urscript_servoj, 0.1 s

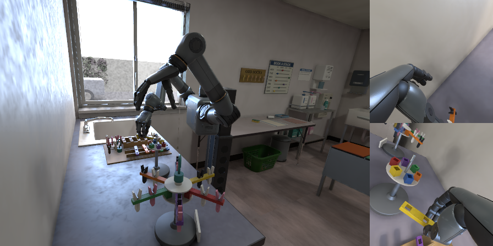R joints 139 29 -117 112 84 -16 67, 464 203 162, 4 4 -100, 55 84 6, 12, tips 16 32 123, 25 61 125, 6 61 124, -13 42 56. L joints 30 100 19 74 93 -101 -5, 440 606 415, 0 0 -100, -100 0 0, 96, tips 17 13 122, 29 -106 123, 6 -107 125, -18 -107 121. Torso joints 607. Base. Camera 503 1210 535, -25 -93 -28, -97 25 6
servoj([2.4194, 0.5004, -2.0381, 1.9506, 1.4695, -0.2728, 1.1710]) # right
rq_move(223) # right
set_thumb([0.016, 0.032, 0.123]) # right
set_index([0.025, 0.061, 0.125]) # right
set_middle([0.006, 0.061, 0.124]) # right
set_ring([-0.013, 0.042, 0.056]) # right
servoj([0.5167, 1.7374, 0.3268, 1.2990, 1.6266, -1.7712, -0.0922]) # left
rq_move(0) # left
set_thumb([0.017, 0.013, 0.122]) # left
set_index([0.029, -0.106, 0.123]) # left
set_middle([0.006, -0.107, 0.125]) # left
set_ring([-0.018, -0.107, 0.121]) # left
set_torso([0.607])
set_base([0.000, 0.000, 0.0000])

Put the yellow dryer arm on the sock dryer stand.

servoj([2.2592, 0.5489, -1.8014, 1.8983, 1.7833, -0.3963, 0.5982]) # right
rq_move(254) # right
set_thumb([0.020, 0.057, 0.113]) # right
set_index([0.024, 0.047, 0.120]) # right
set_middle([0.006, 0.051, 0.120]) # right
servoj([0.5192, 1.7391, 0.3204, 1.2999, 1.6289, -1.7684, -0.0909]) # left
set_base([0.000, 0.000, 0.0001])
